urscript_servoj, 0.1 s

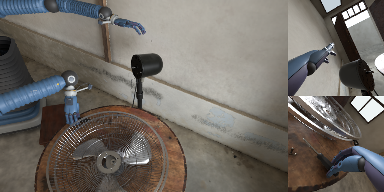R joints 104 82 -86 101 57 -108 121, 649 -737 696, 3 0 -100, -27 -96 -1, 22, tips 15 23 145, 23 61 142, 6 60 142, -11 60 137. L joints 114 -8 -84 42 88 -20 23, 1034 -394 939, 25 -64 -72, -71 39 -59, 0, tips 62 -120 84, 33 -128 136, -18 -139 134, -20 -125 135. Torso joints 113. Camera 765 -1476 1616, 23 65 -73, 96 -29 5
servoj([1.8124, 1.4293, -1.4999, 1.7702, 0.9915, -1.8905, 2.1064]) # right
rq_move(206) # right
set_thumb([0.015, 0.023, 0.145]) # right
set_index([0.023, 0.061, 0.142]) # right
set_middle([0.006, 0.060, 0.142]) # right
set_ring([-0.011, 0.060, 0.137]) # right
servoj([1.9835, -0.1371, -1.4677, 0.7404, 1.5400, -0.3409, 0.3960]) # left
rq_move(255) # left
set_thumb([0.062, -0.120, 0.084]) # left
set_index([0.033, -0.128, 0.136]) # left
set_middle([-0.018, -0.139, 0.134]) # left
set_ring([-0.020, -0.125, 0.135]) # left
set_torso([0.113])

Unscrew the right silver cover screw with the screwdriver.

servoj([1.9007, 1.4179, -1.5268, 1.7747, 1.0245, -1.9294, 2.0146]) # right
rq_move(238) # right
set_thumb([0.016, 0.050, 0.142]) # right
set_index([0.021, 0.048, 0.136]) # right
set_middle([0.006, 0.051, 0.139]) # right
set_ring([-0.010, 0.056, 0.136]) # right
servoj([1.9849, -0.1379, -1.4645, 0.7374, 1.5431, -0.3425, 0.3901]) # left
rq_move(254) # left
set_thumb([0.062, -0.121, 0.084]) # left
set_index([0.033, -0.127, 0.137]) # left
set_middle([-0.020, -0.136, 0.135]) # left
set_ring([-0.018, -0.126, 0.135]) # left
set_torso([0.112])
